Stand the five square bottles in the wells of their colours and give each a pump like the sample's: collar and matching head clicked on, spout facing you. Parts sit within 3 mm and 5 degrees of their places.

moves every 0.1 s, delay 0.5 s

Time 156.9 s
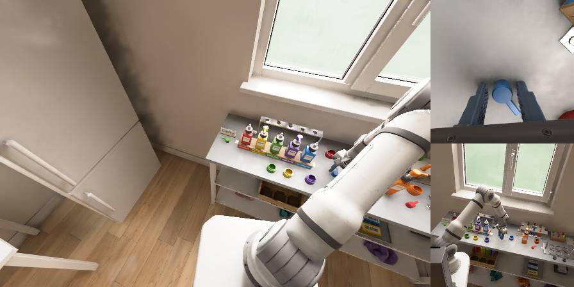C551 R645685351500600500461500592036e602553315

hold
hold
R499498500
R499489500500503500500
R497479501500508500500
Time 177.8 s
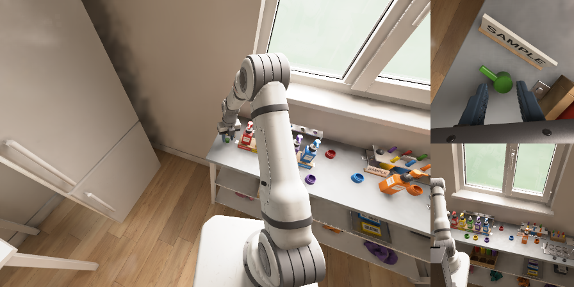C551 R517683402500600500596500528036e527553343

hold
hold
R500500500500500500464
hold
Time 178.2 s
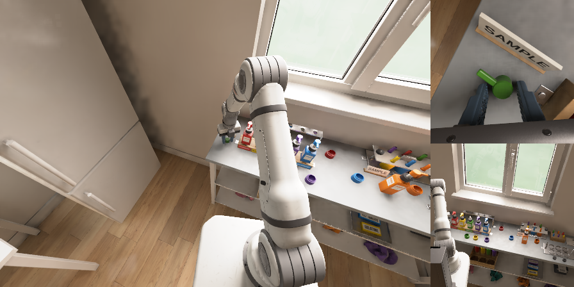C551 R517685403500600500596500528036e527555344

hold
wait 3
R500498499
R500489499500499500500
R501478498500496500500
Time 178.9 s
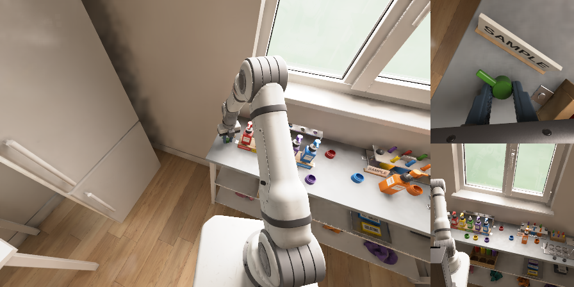C551 R517685403500600500596500528024e527555344

R505463495500486500500
R510452493500475500500
R515445493500466500500
R519444493499461500500
R523444493499459500500
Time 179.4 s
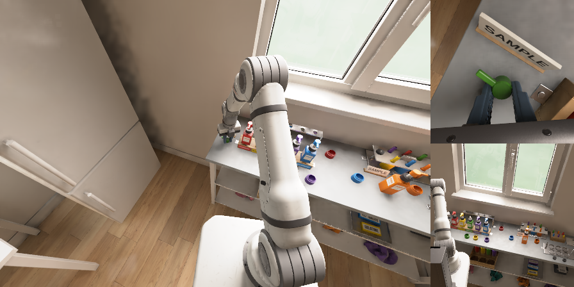C551 R517682402500600500596500529023e527552342

R525445492500459500500
R531453490500462500500
R539463489500465500500
R549479487500468500500
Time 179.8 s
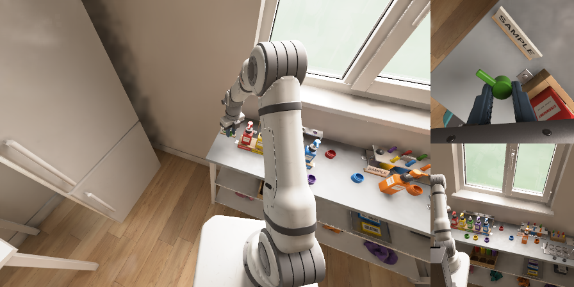C551 R522662400500600501578500563023e532539331

R556490486500471499500
R558498485500473499500
R559501485500475500500
R557503485500476500500
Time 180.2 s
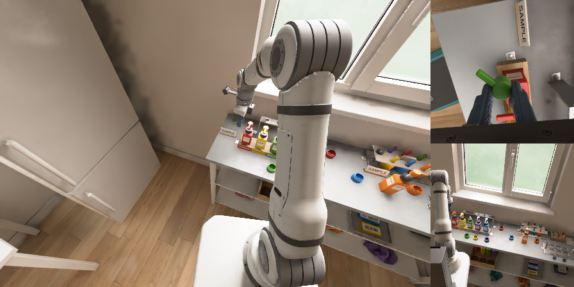C551 R534641396499600500532500595023e539529319

R553504486500477499500
R540506490500482499500
R525508494500488499500
R512506497500494500500
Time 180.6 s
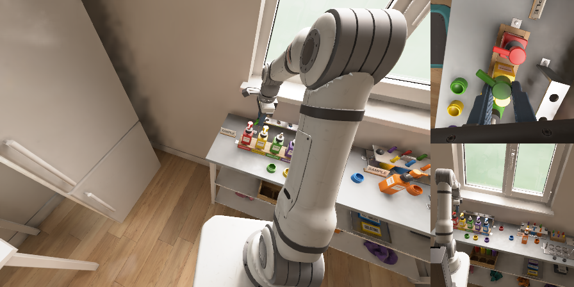C551 R557637390499600500491500600023e549526314

R505503499
hold
R500500500
hold
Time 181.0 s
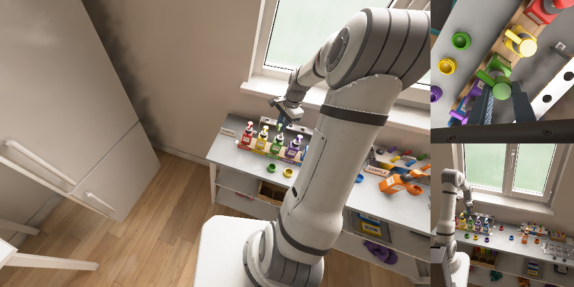C551 R575639386499600500465500594023e555526313

hold
R500506499500499500500
R501513498
R501515498500499500500
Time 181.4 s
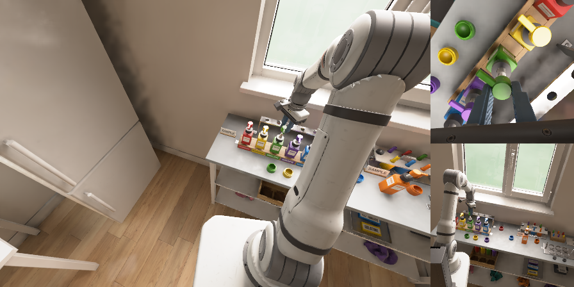C551 R578641385499600500460500592023e557527313

R500512499
R500512500
R500515500
R499517500
R499517499
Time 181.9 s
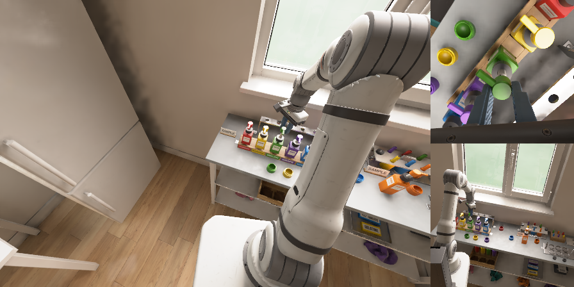C551 R579643384499600500459500591023e557528315

R499514499
R499512499
R499507499
R499502499
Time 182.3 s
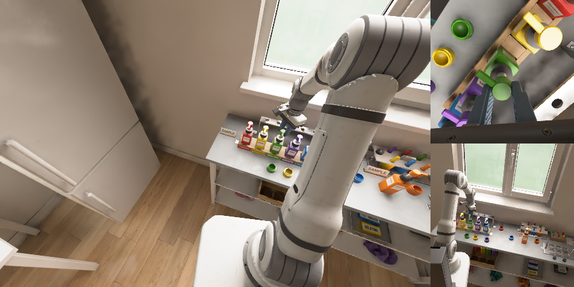C551 R579647385499600501459499591023e558530318

R499497499
R500493499
R500493500
R500496500
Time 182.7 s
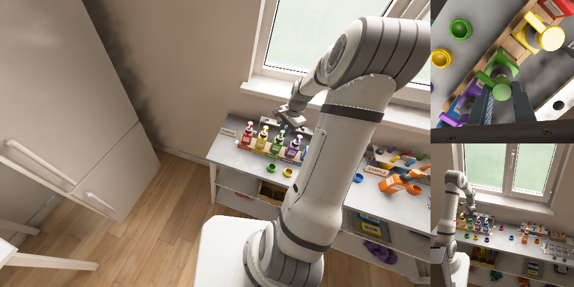C551 R579648385499600501459499591023e558530318

hold
hold
hold
R500504500
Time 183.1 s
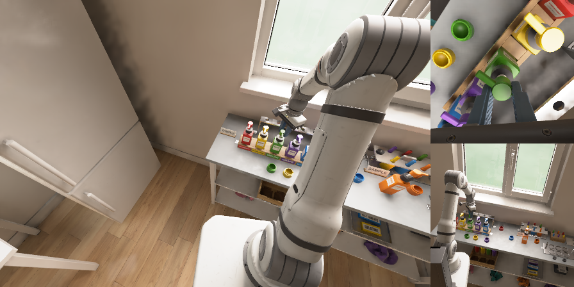C551 R579647384499600500459500591023e558529316

R500507500
hold
R500501500
hold
hold
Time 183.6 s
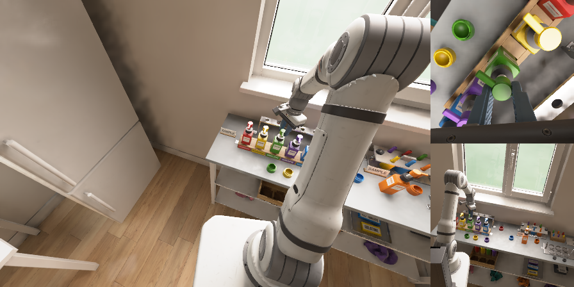C551 R579646384499600500459500591023e558529316

hold
hold
R500500500
hold
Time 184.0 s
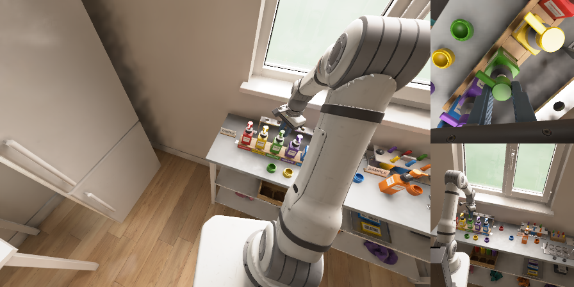C551 R579648384499600500459500591023e558530317

hold
R500501500500500500540
R500500500500500500540
R500500500500500500540
R500500500500500500538
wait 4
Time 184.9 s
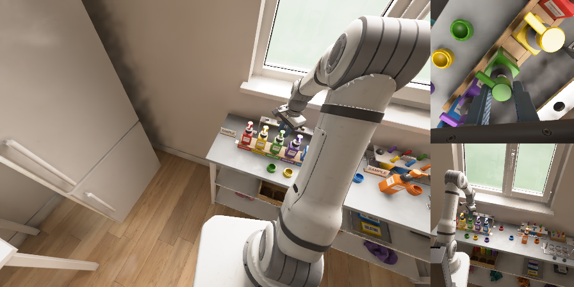C551 R579648384499600500459500591032e558530317

R500494500
R500484500
R500475499500509499500
R499472498500524499500
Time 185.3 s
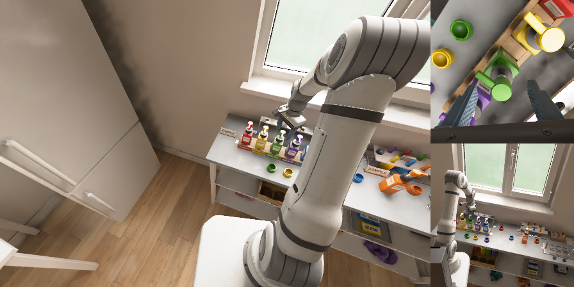C551 R579648384499600500459500591070e558530317

R497473497500537500500
R497477496500543500500
R497480496500544500500
R497482496500545500500
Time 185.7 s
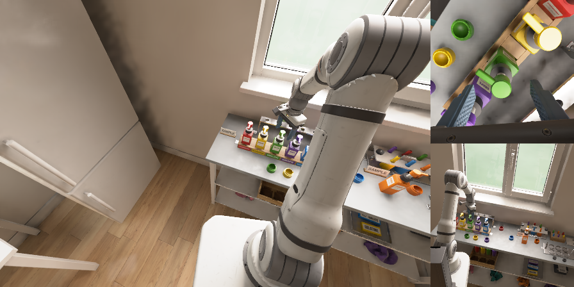C551 R579644384499600500460500592070e557528314

R497483496500545500500
R497483496499545500500
R497483496499545500500
R497483496500545500500
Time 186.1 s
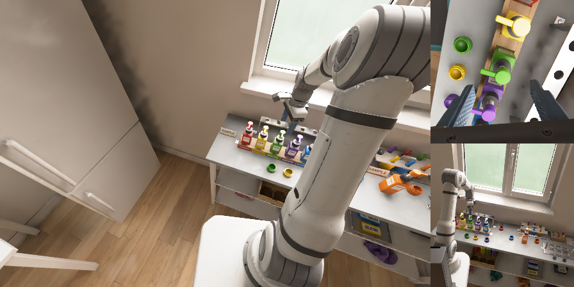C551 R578635383500600500504500600070e555525309

R498483496500545500500
R497483495500546500500
R497483497500545500500
R497484496499543500500
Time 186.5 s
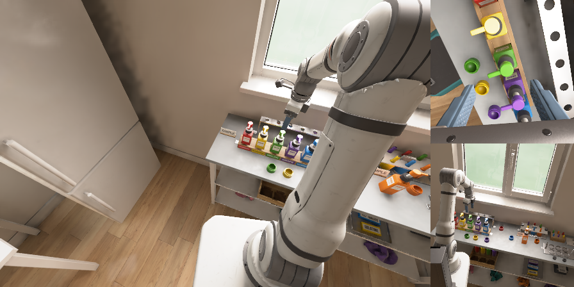C551 R576626382500600500569500572070e553522304

R498487497499537500500
R498490498500528500500
R499494499500517500500
R499497499
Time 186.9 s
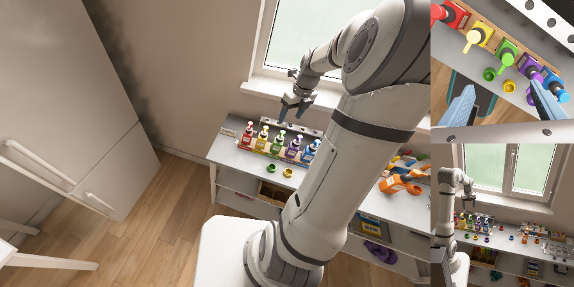C551 R575619380500600500599500514070e552520299

R500500499500502501500
R500500500
R500500500500500500500
R500500500
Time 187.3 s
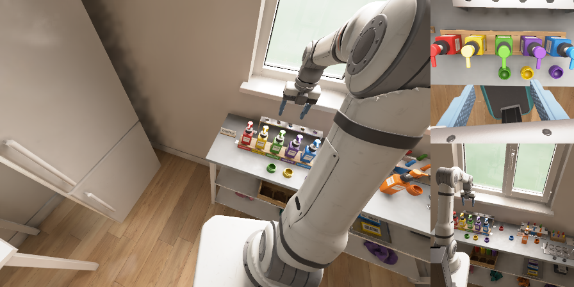C551 R574614379500600500594500467070e551519297

hold
hold
hold
hold
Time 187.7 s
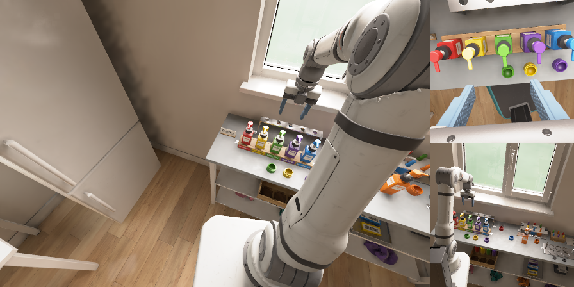C551 R574614379499600500593501463070e551519297

hold
hold
hold
hold
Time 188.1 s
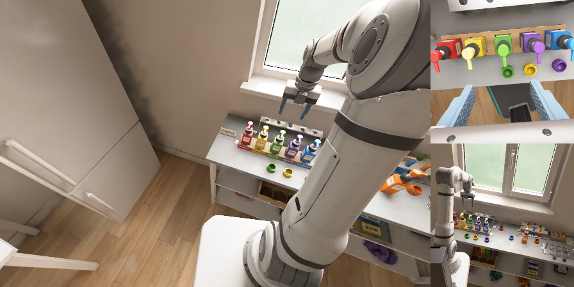C551 R574614379500600500593500464070e551519297

hold
hold
hold
hold
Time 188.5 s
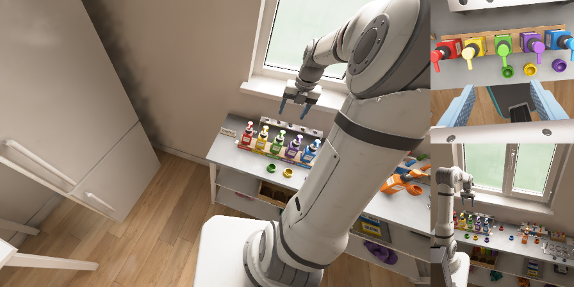C551 R574614379500600500593500464070e551519297

hold
hold
hold
hold
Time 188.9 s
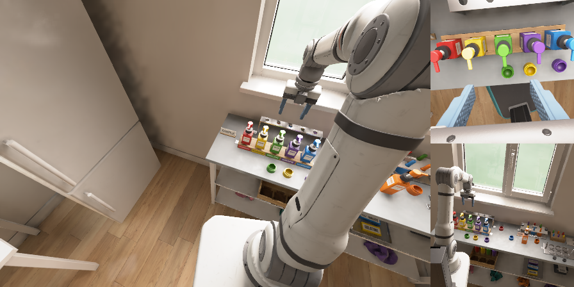C551 R574614379500600500593500464070e551519297

done
